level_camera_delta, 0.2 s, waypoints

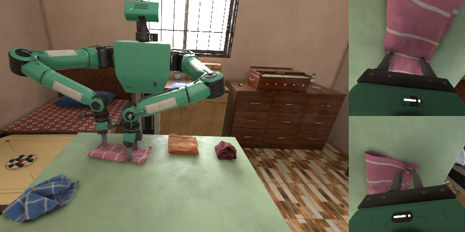R -330 517 823, 0 100 0, -32 0 95, 29. L -174 527 748, 0 100 0, 9 0 100, 75. Base. Camera 1320, 2 40 92, 100 -4 0

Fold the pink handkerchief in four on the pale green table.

R500508500500499499494 L501504500499500500500 B500500500
